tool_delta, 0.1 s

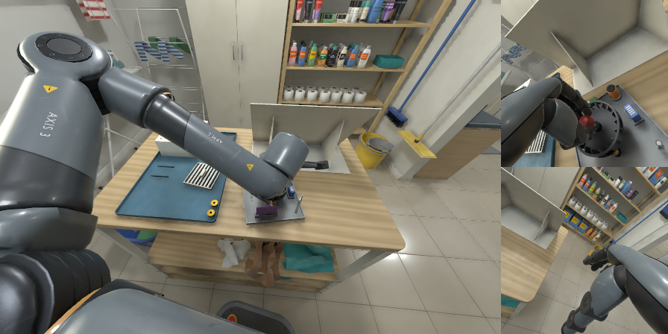R 488 139 133, 0 100 1, 25 -1 97, 96, tips 17 -13 122, 29 106 123, 6 107 125, -18 107 121. L 72 405 348, 0 100 0, 11 0 -99, 17, tips 17 -29 123, 25 -61 124, 6 -63 124, -13 -42 56. Base. Head 15 45. Camera 511, 0 71 70, 100 0 0

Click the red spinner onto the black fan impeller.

R500500500t500500500i500500500m500500500r500500500 L503499507501497500485t502481494i499510497m500510496r500500500 B500500500
